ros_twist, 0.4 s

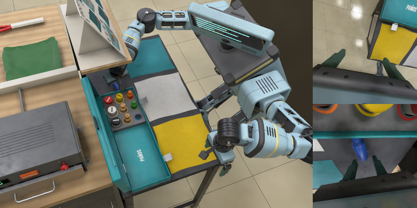R 629 -191 23, 8 -34 -94, 97 24 0, 45. L 406 439 229, 0 0 -100, 0 -100 0, 110. Base. Camera 819 783 1278, -23 -51 -83, -94 35 5

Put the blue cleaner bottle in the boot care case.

right_twist: {linear: {x: -0.017, y: 0.072, z: -0.007}, angular: {x: 0.00, y: 0.00, z: 0.02}}
right_gripper: {position: 0.040}
left_twist: {linear: {x: 0.000, y: 0.000, z: 0.000}, angular: {x: 0.00, y: 0.00, z: 0.00}}
left_gripper: {position: 0.110}
cmd_vel: {linear: {x: 0.000, y: 0.000}, angular: {z: 0.000}}
